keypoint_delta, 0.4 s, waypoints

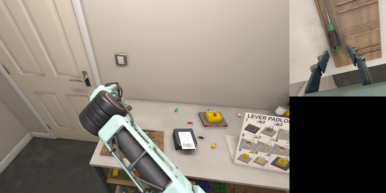R -150 679 545, 5 100 0, -12 0 -99, 59. Base. Camera 773, 0 63 77, 100 0 0

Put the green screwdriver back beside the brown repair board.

R495445478508500538499500460 B500500500
